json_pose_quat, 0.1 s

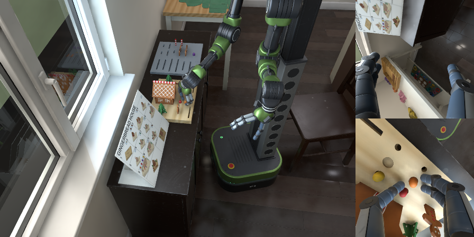R 439 -26 845, 0 0 -100, -44 90 0, 29, tips 0 -28 144, 12 19 145, -12 18 145. L 250 449 1090, 68 10 -73, -74 8 -67, 126, tips 0 75 145, 12 -74 147, -12 -74 147. Base. Camera 631 1220 2161, -7 -65 -76, -98 17 -5
{"right": {"position": [0.439, -0.026, 0.845], "rotation": [0.003, 0.228, -0.974, 0.000], "gripper": 0.029, "thumb": [0.000, -0.028, 0.144], "index": [0.012, 0.019, 0.145], "middle": [-0.012, 0.018, 0.145]}, "left": {"position": [0.250, 0.449, 1.090], "rotation": [0.298, -0.642, 0.673, -0.213], "gripper": 0.126, "thumb": [0.000, 0.075, 0.145], "index": [0.012, -0.074, 0.147], "middle": [-0.012, -0.074, 0.147]}, "base": [0.000, 0.000, 0.000]}

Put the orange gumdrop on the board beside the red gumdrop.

{"right": {"position": [0.436, -0.035, 0.869], "rotation": [-0.001, 0.215, -0.977, 0.000], "gripper": 0.026, "thumb": [0.000, -0.026, 0.144], "index": [0.012, 0.017, 0.145], "middle": [-0.012, 0.017, 0.145]}}
